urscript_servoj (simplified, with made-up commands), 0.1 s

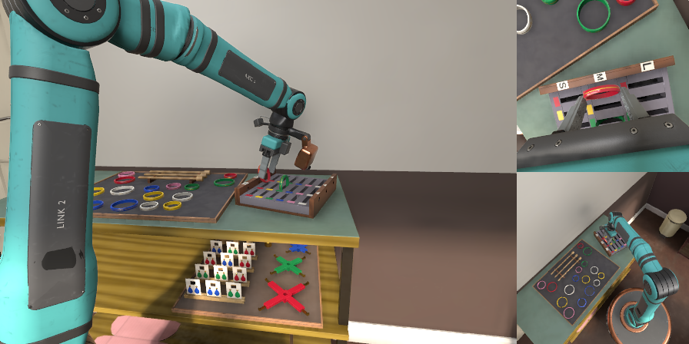R joints 50 6 105 18 74 70, 515 -436 75, 18 25 -95, 81 -59 0, 61. Camera -341 -292 314, 95 -13 -27, -14 -99 -3
servoj([0.8726, 0.1134, 1.8250, 0.3202, 1.2954, 1.2219])
rq_move(113)

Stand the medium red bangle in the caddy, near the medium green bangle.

servoj([0.8761, 0.1208, 1.8265, 0.3295, 1.2920, 1.2153])
rq_move(118)
